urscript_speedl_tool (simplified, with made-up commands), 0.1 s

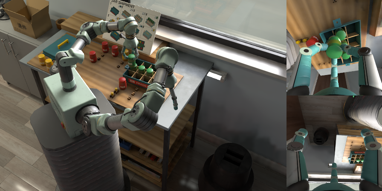R 81 1066 1027, 0 100 0, -53 0 85, 142, tips 0 -82 147, 71 41 147, -71 41 147. L -102 1270 1582, -1 100 0, 27 0 96, 37, tips 0 27 145, 24 -13 145, -23 -13 145. Base. Camera 2340, -2 72 70, 100 2 0

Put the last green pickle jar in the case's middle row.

right: speedl(in_tool([-0.001, -0.003, 0.001, 0.00, 0.00, 0.00]), a=5)
right: rq_move(0)
right: set_thumb([0.000, 0.000, 0.000])
right: set_index([0.000, 0.000, 0.000])
right: set_middle([0.000, 0.000, 0.000])
left: speedl(in_tool([-0.276, -0.012, -0.004, 0.00, 0.00, -0.08]), a=5)
left: rq_move(214)
left: set_thumb([0.000, 0.000, 0.000])
left: set_index([0.000, 0.000, 0.000])
left: set_middle([0.000, 0.000, 0.000])
set_base([0.000, 0.000, 0.00])
